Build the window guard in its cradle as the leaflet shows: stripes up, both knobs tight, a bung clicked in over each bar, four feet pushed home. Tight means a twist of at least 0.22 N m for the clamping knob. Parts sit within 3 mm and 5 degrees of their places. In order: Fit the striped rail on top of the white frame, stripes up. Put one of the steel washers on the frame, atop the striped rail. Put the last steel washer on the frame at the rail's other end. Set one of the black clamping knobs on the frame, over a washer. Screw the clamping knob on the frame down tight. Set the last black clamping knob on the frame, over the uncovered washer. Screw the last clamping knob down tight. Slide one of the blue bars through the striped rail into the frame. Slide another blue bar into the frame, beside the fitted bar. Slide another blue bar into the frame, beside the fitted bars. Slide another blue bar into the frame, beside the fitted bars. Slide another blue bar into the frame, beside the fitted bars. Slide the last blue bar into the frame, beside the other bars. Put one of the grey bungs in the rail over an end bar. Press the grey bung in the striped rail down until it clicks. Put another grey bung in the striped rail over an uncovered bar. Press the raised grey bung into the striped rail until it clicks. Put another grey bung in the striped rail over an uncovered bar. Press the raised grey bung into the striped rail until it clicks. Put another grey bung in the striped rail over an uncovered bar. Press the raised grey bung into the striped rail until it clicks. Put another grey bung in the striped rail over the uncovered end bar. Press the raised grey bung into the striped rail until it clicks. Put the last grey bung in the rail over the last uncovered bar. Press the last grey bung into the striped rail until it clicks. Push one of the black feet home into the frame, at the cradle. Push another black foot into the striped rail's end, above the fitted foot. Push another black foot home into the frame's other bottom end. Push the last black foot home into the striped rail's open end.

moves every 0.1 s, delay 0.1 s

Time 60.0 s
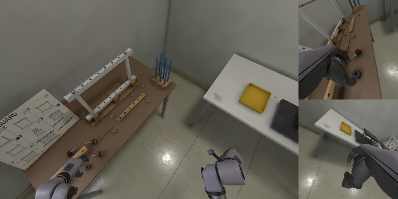C561 R595680267500600500584500554017t515524609i523569610m505544574r489540566l473537560e576648172 L410714254500600500486500401052t515486624i524419625m505419625r489460566l473463559e420640155 E494560

Lt500498500i500505500m500504500r500500501l500500501
Lt500490499i499507500m500506500r500499500l500500499
Lt500500501i500501500m500501500r500499500l500500499
Lt500502500r500500501
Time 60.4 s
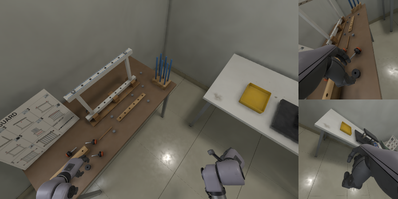C561 R595680267500600500584500554017t515524609i523569610m505544574r489540566l473537560e576648172 L409715254500600500486500401037t515477624i523426625m505426625r489459566l473463559e420640155 E494560

Lr500501501l500500501
Lt500503500
L500502499
L501510499
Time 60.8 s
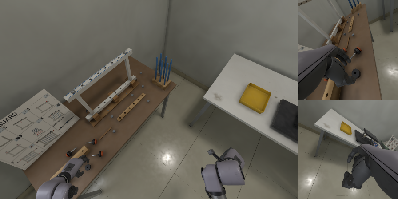C561 R595680267500600500584500554017t515524609i523569610m505544574r489540566l473537560e576648172 L409715254500600500486500401044t515482624i523424625m505424625r489460566l473463560e420640155 E494560

L501520498
L501525499
L501523499
L500517500
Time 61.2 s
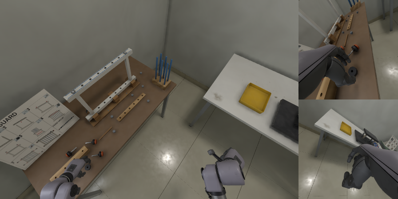C561 R595680267500600500584500554017t515524609i523569610m505544574r489540566l473537560e576648172 L410723253501600500486500401044t515483624i523424625m505424625r489460566l473463560e424643158 E494560

L500512500
hold
L500502500
hold
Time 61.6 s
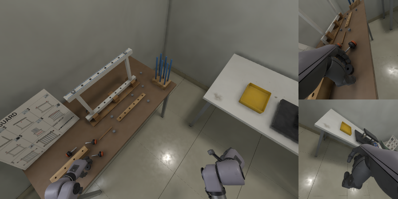C561 R595680266500600500584500554017t515524609i523569610m505544574r489540566l473537560e576648172 L410727253500600500486500401044t515483624i523424625m505424625r489460566l473463560e426644159 E494560

Lt500496500i500503500m500503500
Lt500495500i500505500m500504500
Lt500495500m500504500
Lt500495500i500505500m500504500
Lt500496500i500505500m500504500
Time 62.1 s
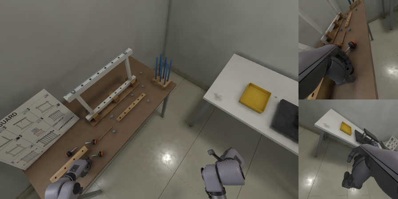C561 R595680267500600500584500554017t515524609i523569610m505544574r489540566l473537560e576648172 L410727253500600500486500401034t515477624i523429625m505428625r489460566l473463560e426645159 E494560

Lt500496500m500504500
Lt500496500i500505500m500504500
Lt500501500i500502500m500499500
Lt500492498i500503499m500503499r500500499l500500499
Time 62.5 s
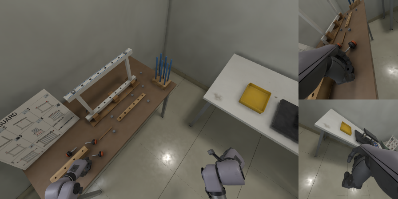C561 R595680267500600500584500554017t515524609i523569610m505544574r489540566l473537560e576648172 L410727253500600500486500401029t515476625i522433626m505431625r489460566l473463560e426645159 E494560

Lt501484496i500506498m500506498r500500497l500500497
Lt502480495i499508498m500508498
Lt502486496i499507498m500507498r500500497
Lt502486496i499508498m500508497r500500497l500500498
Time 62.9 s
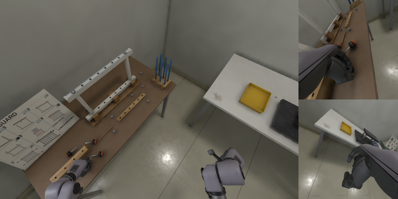C561 R595680267500600500584500554017t515524609i523569610m505544574r489540566l473537560e576648172 L410727253500600500486500401027t515473624i522432625m505431625r489460563l473463557e426645159 E494560

Lt502486496i499509498r500500497l500500498
Lt501485496r500500497l500500498
Lr500500497l500500498
Lt501484496l500499498
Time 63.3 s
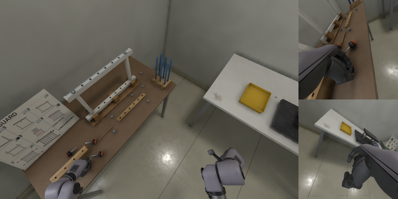C561 R595680267500600500584500554017t515524609i523569610m505544574r489540566l473537560e576648172 L410727253500600500486500401026t515474624i522433625m505432625r489460560l473463554e426645159 E494560

L500494500t502483496r500499497l500499498
L500484501t502483495i499509497l500499498
L500472504t502482495m500508497
L501463511i499510497m500509497r500499499l500499499
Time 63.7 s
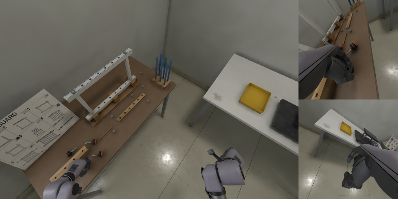C561 R595680266500600500584500554017t515524609i523569610m505544574r489540566l473537560e576648172 L410719254500600500486500401026t515473624i522433625m505432625r488459557l473461552e424643157 E494560

L502458521r500498499l500499499
L504458530t503481494
L504457536t503480494i499511497l500499499
L504458537m500510497
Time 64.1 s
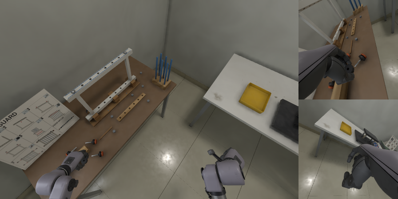C561 R595680267500600500584500554017t515524609i523569610m505544574r489540566l473537560e576647173 L411704265500600500487500401026t515473624i522433625m505432625r488457556l472460551e419643162 E494560

L503457537
L502456536
L501455534
L499455532
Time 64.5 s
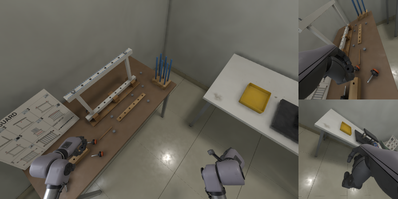C561 R595680267500600500584500554017t515524609i523569610m505544574r489540566l473537560e576648172 L411686279500600500487500401026t515473624i522433625m505432625r488457556l472460551e417646175 E494560

L499454532
L498455533
L497454534
L496456535
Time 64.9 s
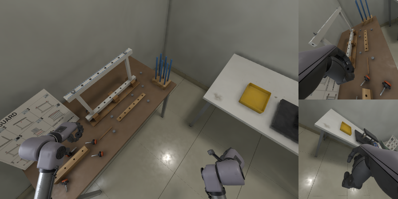C561 R595680267500600500584500554017t515524609i523569610m505544574r489540566l473537560e576648172 L410667292500600500487500401026t515473624i522433625m505432625r488457556l472460551e414646193 E494560

L495457536
L495458538
L495460538
L494461540
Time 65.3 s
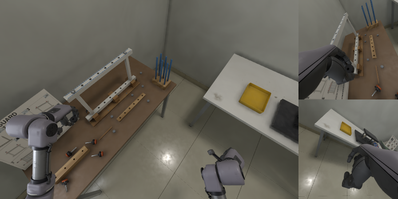C561 R595680267500600500584500554017t515524609i523569610m505544574r489540566l473537560e576648172 L407648309501600500487500401026t515473624i522433625m505432625r488457556l472460551e415643215 E494560

L493463541
L493464544
L494468544
L494471545
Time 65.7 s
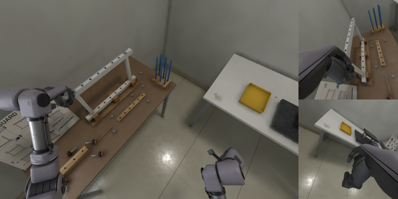C561 R595680267500600500584500554017t515524609i523569610m505544574r489540566l473537560e576648172 L404634327501600499486500401026t515473624i522433625m505432625r488457556l472460551e419633238 E494560

L494477538
L495484529
L497492518
L499497508501500501500
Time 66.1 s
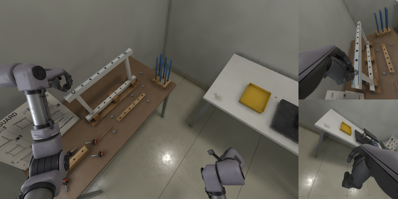C561 R595680267500600500584500554017t515524609i523569610m505544574r489540566l473537560e576648172 L402629337501600499486499401026t515473624i522433625m505432625r488457556l472460551e422623251 E494560

hold
hold
hold
hold
hold
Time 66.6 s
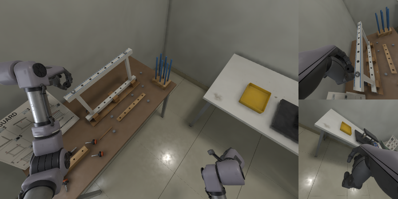C561 R595680267500600500584500554017t515524609i523569610m505544574r489540566l473537560e576648172 L402628338500600500486500401026t515473624i522433625m505432625r488457556l472460551e422623251 E494560

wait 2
L500509500
L500517500
L501522499
L501520499
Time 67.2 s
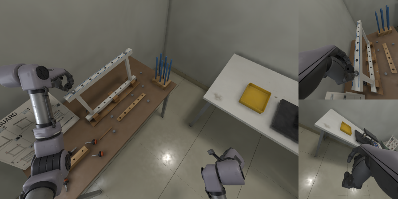C561 R595680266500600500584500554017t515524609i523569610m505544574r489540566l473537560e576648172 L402635338500600500486500401026t515473624i522433625m505432625r488457556l472460551e422625249 E494560

L500516499
L500512500
L500507500
L500505500
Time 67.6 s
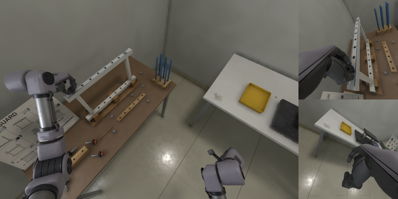C561 R595680267500600500584500554017t515524609i523569610m505544574r489540566l473537560e576648173 L402639337500600500486500401026t515473624i522433625m505432625r488457556l472460551e423628247 E494560

L500503500
hold
hold
hold
L500501500499511500500
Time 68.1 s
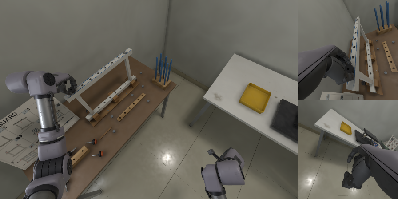C561 R595680267500600500584500554017t515524609i523569610m505544574r489540566l473537560e576648172 L402640338500600500486500401026t515473624i522433625m505432625r488457556l472460551e423628247 E494560

L500502499499532500500t501480494
L499501499500548500500
L499501499500554500500
L499501500500555500500
